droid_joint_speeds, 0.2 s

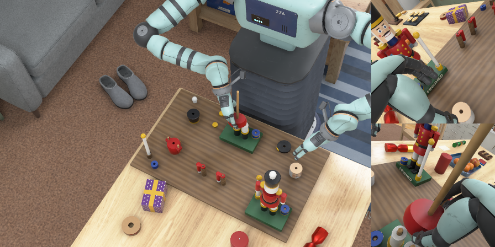R joints 65 45 -75 125 53 -71 108, 390 6 174, -13 35 -93, 93 37 0, 29, tips 13 11 104, 13 68 105, 5 38 53. L joints 53 96 -75 129 70 -27 53, 396 260 179, -9 -24 -97, -94 35 0, 60, tips 13 -3 105, 20 -75 106, 5 -76 105. Torso joints 293. Base. Camera 1243 452 1755, -41 -32 -85, -50 86 -9

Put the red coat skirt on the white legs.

[-0.30, -0.34, 0.01, 0.26, -0.25, -1.32, 1.43, 0.83, 0.000, 0.000, 0.000, 0.000, 0.000, 0.000, 0.000, 0.000, 0.000, 0.00, 0.00, 0.00, 0.00, 0.00, 0.00, 0.00, 0.26, 0.000, 0.000, 0.000, 0.000, 0.000, 0.000, 0.000, 0.000, 0.000, 0.000, 0.000, 0.000, 0.00]
